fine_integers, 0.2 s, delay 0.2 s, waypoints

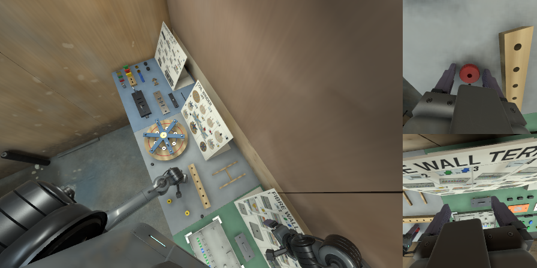R 221 -325 227, 0 0 -100, -50 -87 0, 94. L 218 178 17, 0 0 -100, 44 -90 0, 62. Base. Head 29 68. Camera 210 28 969, 33 18 -93, 48 -88 0
22097,-32465,22710,30328,-8136,40,9400,21800,17827,1748,-30600,-7086,-35,6217,0,0,0,5043,11850

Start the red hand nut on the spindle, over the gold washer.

21999,-32452,22762,30328,-8135,34,9400,21811,17855,1817,-30565,-7161,-202,2217,-33,-12,0,5019,11849
